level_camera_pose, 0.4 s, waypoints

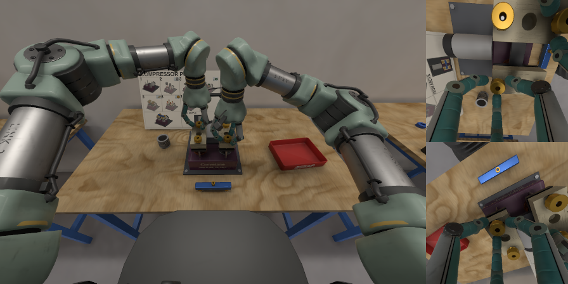R 52 343 361, 0 100 1, -55 0 83, 35, tips 0 -26 147, 22 13 146, -22 12 147. L -54 343 441, 0 100 0, 55 0 -83, 35, tips 0 25 146, 22 -13 146, -22 -13 146. Base. Head 0 45. Camera 530, 0 71 70, 100 0 0
R513586340500600501445500583035t500500500i500500500m500500500 L487586360500600500555500417035t500500500i500500500m500500500 B500500500 E500500

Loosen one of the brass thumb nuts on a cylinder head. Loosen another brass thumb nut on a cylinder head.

R513586340500600501445500583026t500505500i496498500m505498500 L487586360500600500555500417028t500497500i496502500m504503500 E501499
